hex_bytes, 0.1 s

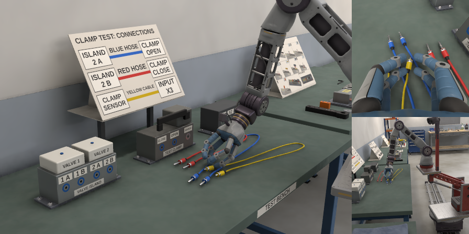R 122 586 1370, -59 65 -48, -63 0 77, 14, tips 18 -15 146, 18 15 146, -18 15 146, -18 -15 146. Base. Camera 620, 0 31 95, 100 -1 0

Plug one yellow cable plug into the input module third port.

8037E7804800800800E34800800800800800800800800800800800800800800800
